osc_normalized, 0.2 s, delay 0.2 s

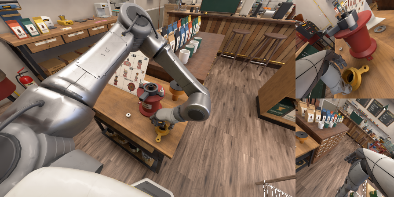R 406 -389 444, 0 0 -100, 100 0 0, 104, tips 9 -10 133, 25 112 135, 7 113 135, -11 113 131. L 424 85 60, 0 0 -100, 3 -100 0, 60, tips 12 -13 134, 26 -89 135, 7 -89 136, -11 -43 71. Base. Head 25 45. Camera 128 32 547, 64 30 -71, 42 -91 0

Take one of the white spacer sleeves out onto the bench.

[0.000, 0.000, 0.000, 0.000, 0.000, 0.000, -1.00, 0.000, 0.000, 0.000, 0.000, 0.000, 0.000, 0.000, 0.000, 0.000, 0.000, 0.000, 0.000, 0.001, 0.005, 0.155, 0.001, 0.001, 0.100, 0.03, 0.008, -0.034, 0.000, 0.000, 0.035, 0.000, 0.000, 0.036, 0.000, 0.000, 0.000, 0.000, 0.000, 0.000, 0.000, 0.000, 0.000]
